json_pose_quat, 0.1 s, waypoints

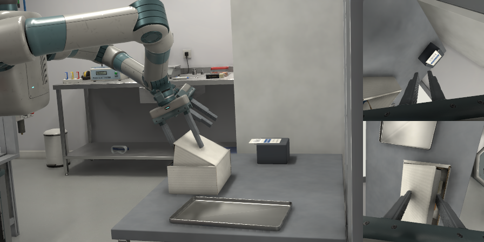R 564 128 975, 38 -7 -92, -90 18 -39, 70. L 632 422 1014, 80 -19 -57, 54 64 55, 25. Base. Camera 687 -1629 1366, -8 98 -17, 100 7 -6
{"right": {"position": [0.564, 0.128, 0.975], "rotation": [0.128, -0.623, 0.757, -0.150], "gripper": 0.070}, "left": {"position": [0.632, 0.422, 1.014], "rotation": [0.450, 0.411, 0.784, 0.115], "gripper": 0.025}, "base": [0.000, 0.000, 0.000]}

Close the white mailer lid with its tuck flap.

{"right": {"position": [0.563, 0.129, 0.975], "rotation": [0.122, -0.624, 0.758, -0.146], "gripper": 0.069}, "left": {"position": [0.671, 0.435, 1.006], "rotation": [0.411, 0.525, 0.724, 0.177], "gripper": 0.028}}
